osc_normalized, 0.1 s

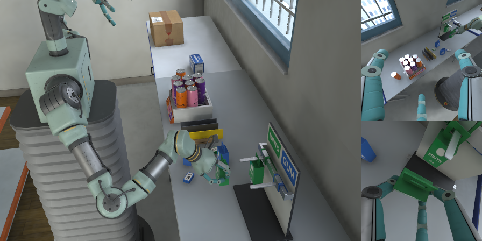R 564 -319 146, 65 3 -76, 7 -100 2, 40, tips 0 -59 149, 11 7 147, -10 7 147. L 228 377 549, 70 -42 -58, -26 -90 34, 142, tips 0 82 147, 71 -41 147, -71 -41 147. Base. Camera 347 -1238 1047, 7 82 -57, 99 -11 -4

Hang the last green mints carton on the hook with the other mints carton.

[0.058, -0.014, 0.001, -0.007, 0.000, -0.012, 0.64, 0.000, 0.000, 0.000, 0.000, 0.000, 0.000, 0.000, 0.000, 0.000, 0.000, 0.000, 0.000, 0.000, 0.000, 0.000, -1.00, 0.000, 0.000, 0.000, 0.000, 0.000, 0.000, 0.000, 0.000, 0.000, 0.000, 0.000, 0.000]
